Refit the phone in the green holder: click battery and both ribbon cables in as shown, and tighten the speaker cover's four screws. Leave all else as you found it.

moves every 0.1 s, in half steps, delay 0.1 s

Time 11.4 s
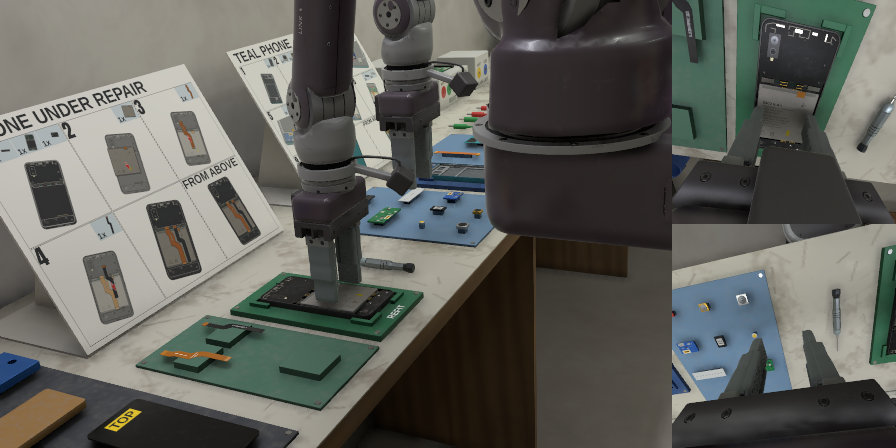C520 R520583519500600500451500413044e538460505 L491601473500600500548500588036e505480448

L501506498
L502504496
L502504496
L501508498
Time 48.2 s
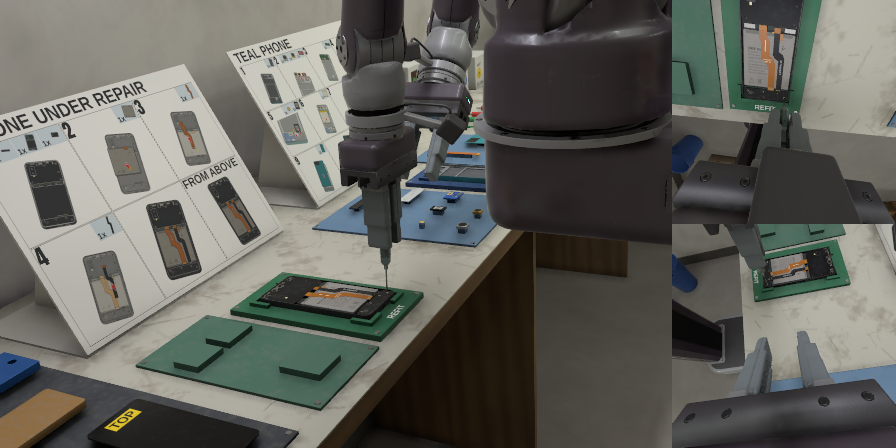C520 R520579511468574442412500548032e551471524 L506587473500600500571500570012e516466445

L500502496499618502500
L500502496499618502500
L500502496499620502500
L500502496499618502500
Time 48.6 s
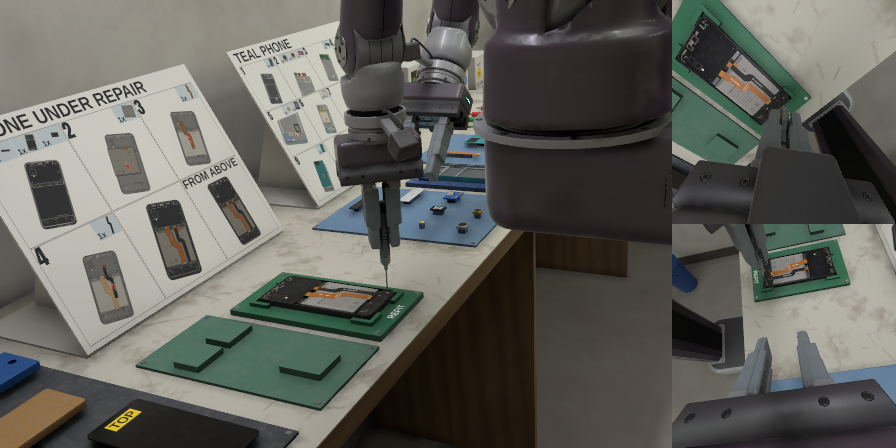C520 R520579511468574442412500548032e551471524 L506587473500600501600500499012e516466445

L499502497499618502500
L499502497498620499500
L499502497498618499500
L501502498500618500500
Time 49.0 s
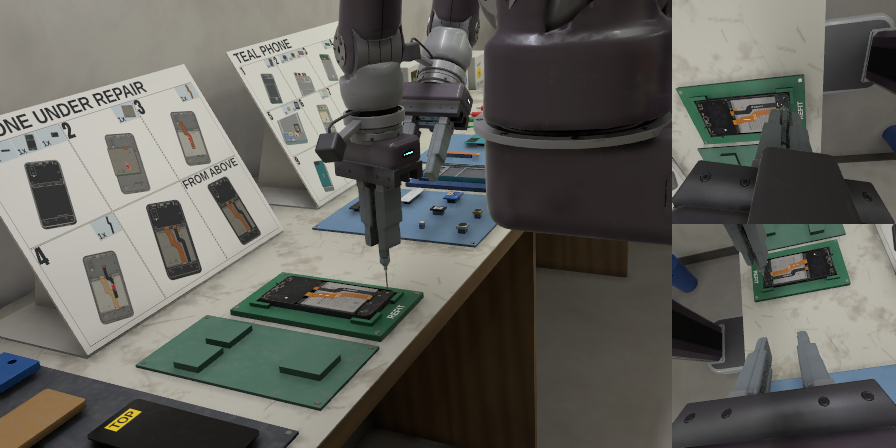C520 R520579511468575442412500548032e551471524 L505587473500600500553500415012e515467445

L501502498502620501500
L501502498502618501500
L503502499499618502500
L503502499499610502500
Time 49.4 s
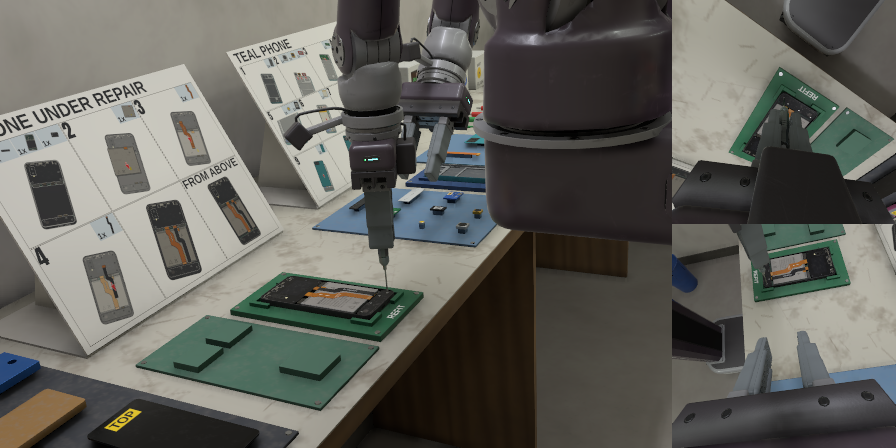C520 R520579511468575442412500548032e551471524 L505587473500600500477501403012e515467445

L502502496500568500500
L502502496500526500500
hold
hold
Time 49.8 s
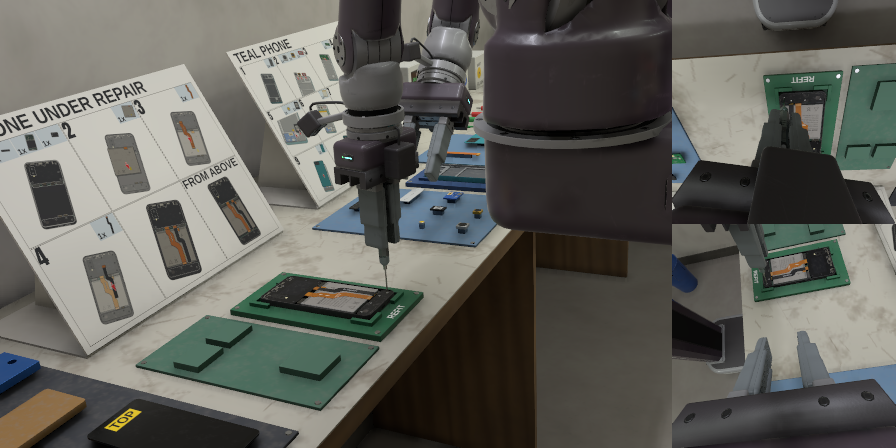C520 R520579511468574442412500548032e551471524 L506587474500600500431500427012e516467445

L502498496
L501494498501492498500
L501494498501450498500
L500496496500406500500
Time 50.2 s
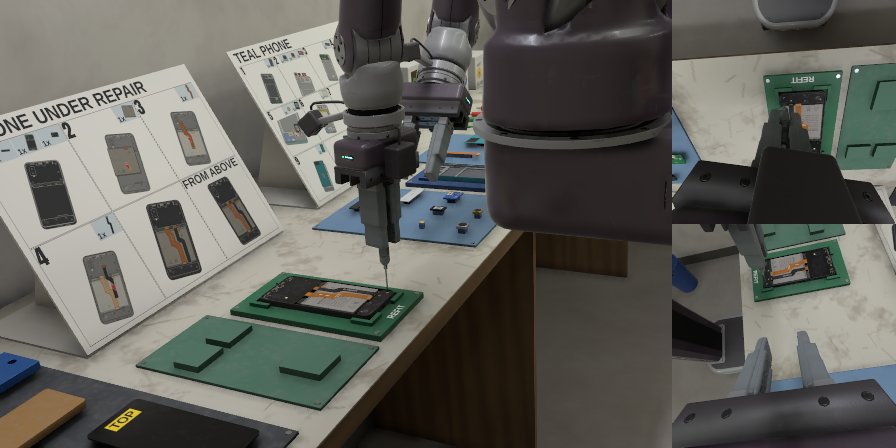C520 R520579511468574442412500548032e551471524 L506587474500600500437500422012e516466445

L500498496500388500500
L502498496500386500500
L502498496500384500500
L502498496500384500500
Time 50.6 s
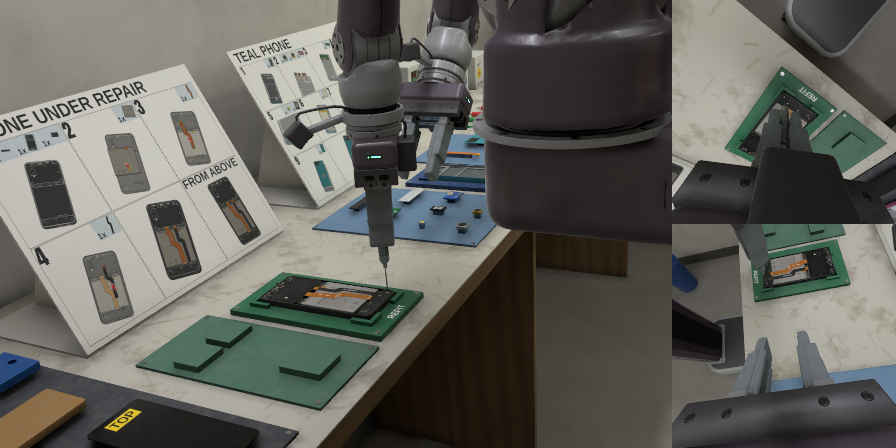C520 R520579511468575442412500548032e551471524 L506587473500600500516500401012e516466445

L502498496500384500500
L502498496500384500500
L502498496500384500500
L503500497501384498500
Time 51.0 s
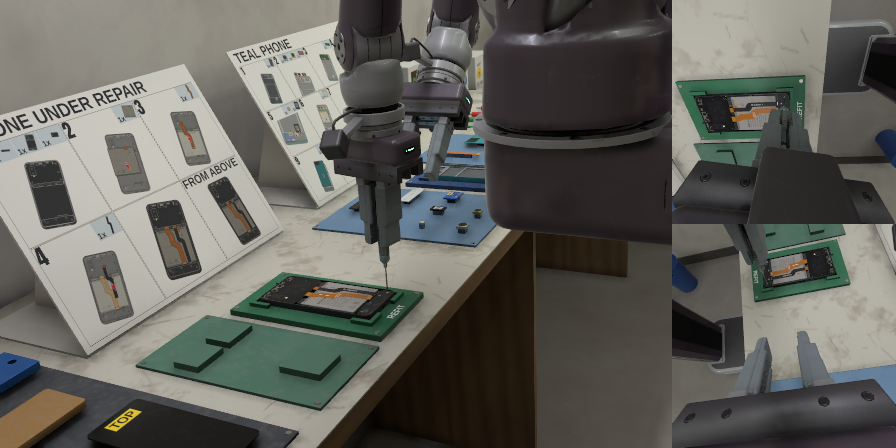C520 R520579511468574442412500548032e551471524 L506587473500600500587500451012e516466444

L503500497501384498500
L502498496500384500500
L502498496500384500500
L503498499500384500500
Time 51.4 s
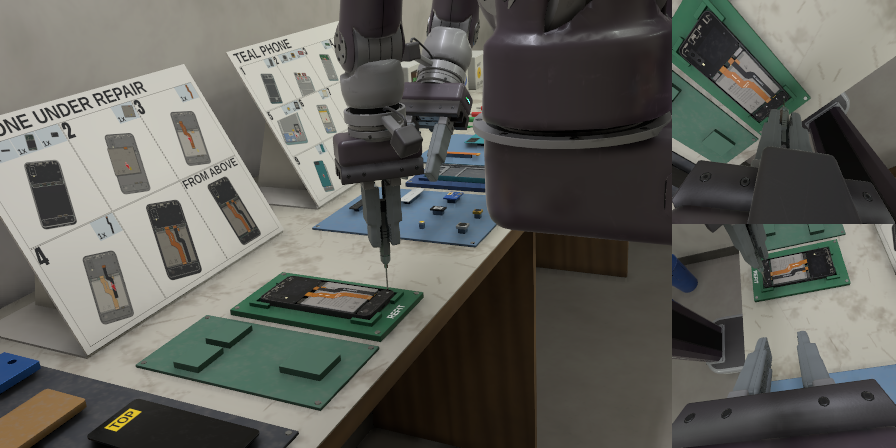C520 R520579511468575442412500548032e551471524 L506587473500600500593500537012e516466444

L503498499502384501500
L501500498502384501500
L501500498501384498500
L500498500501384498500
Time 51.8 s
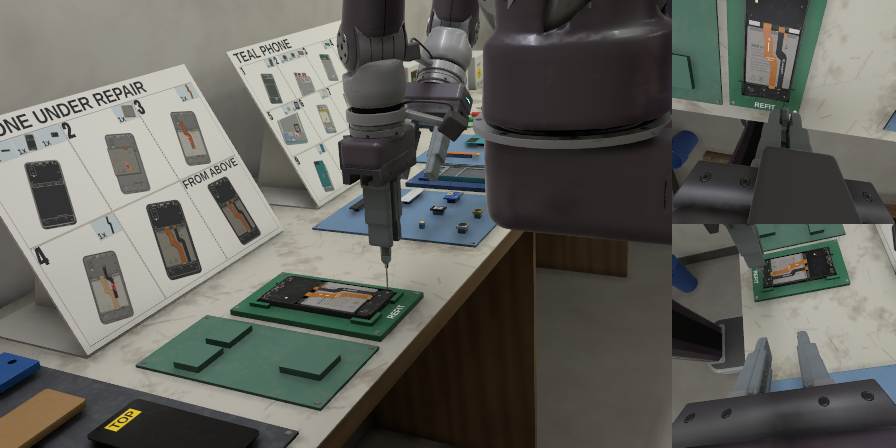C520 R520579511468574442412500548032e551471524 L506587473500600500539500592012e516466445

L500498500500384500500
L500498500500384500500
L500498500502384501500
L499498497502382501500
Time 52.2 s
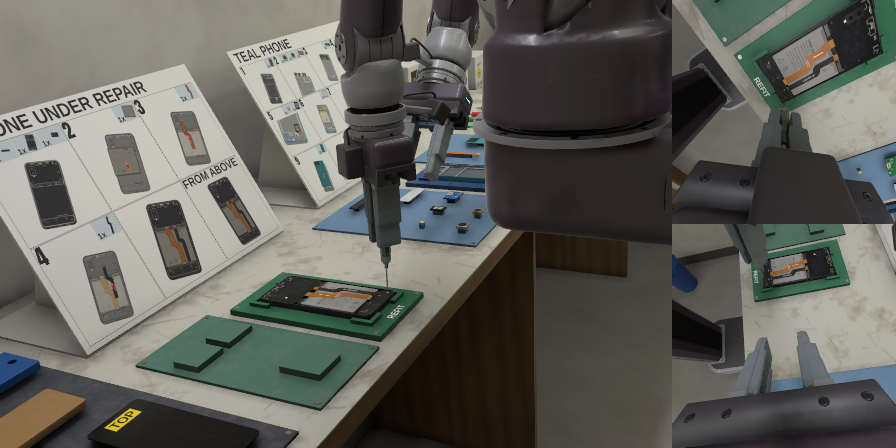C520 R520579511468575442412500548032e551471524 L506587474500600500444501583012e516466445

L499498497500384500500
L499498497500394500500
L501500498500434500500
L501502498500478500500
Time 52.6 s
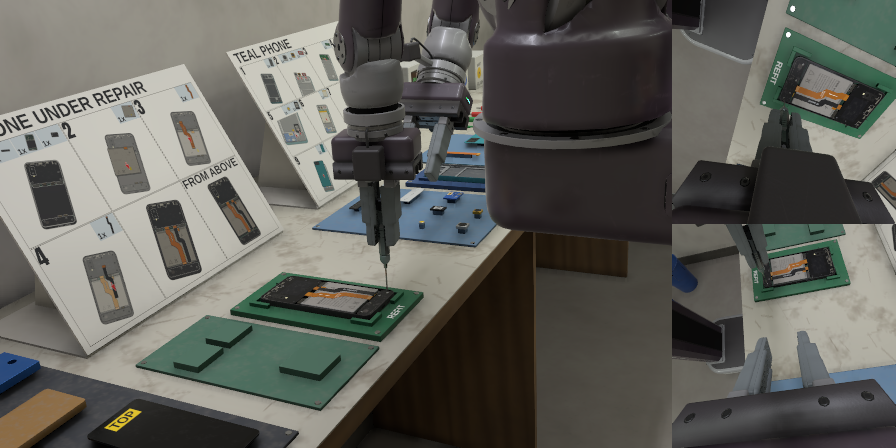C520 R520579511468575442412500548032e551471524 L506587474500600500401500516012e516467445

L501504498500496500500
L502504496502508501500
L502504496502550501500
L502504496500594500500
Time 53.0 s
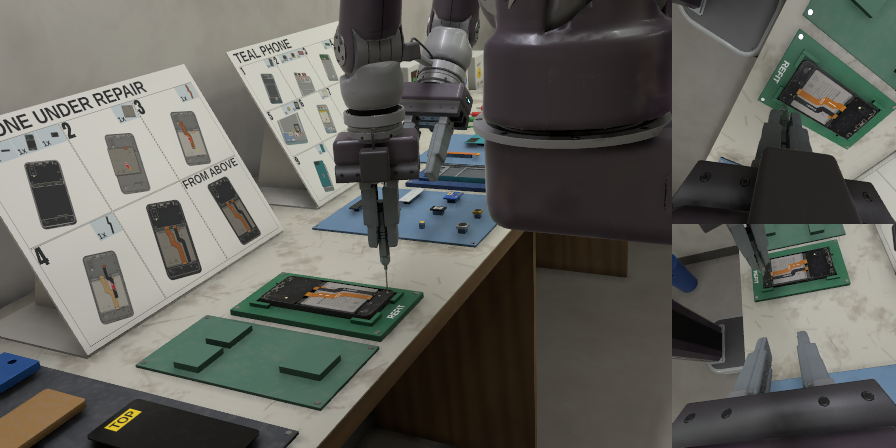C520 R520579511468575442412500548032e551471524 L506587474500600500401500514012e516467445

L502504494498614499500
L502504494500618500500
L502504494500620500500
L502504494499618502500
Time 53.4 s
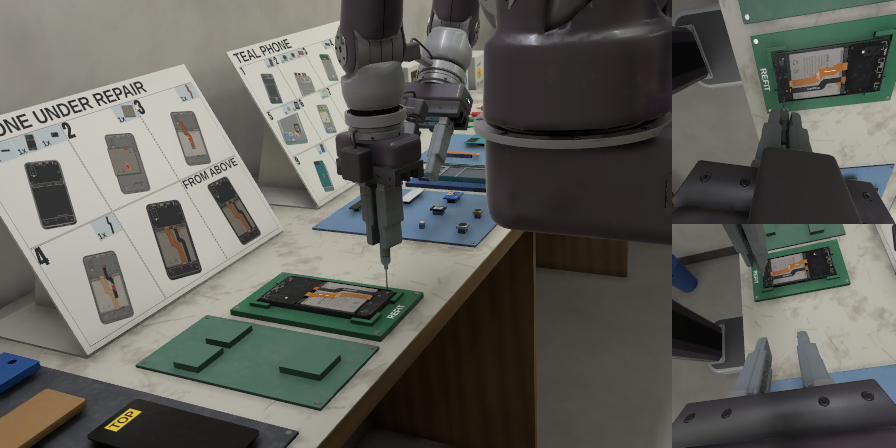C520 R520579511468574442412500548032e551471524 L506587474500600500440500580012e516467445

L502504494499620502500
L501504494498618499500
L501504494498620499500
L501504494500620500500
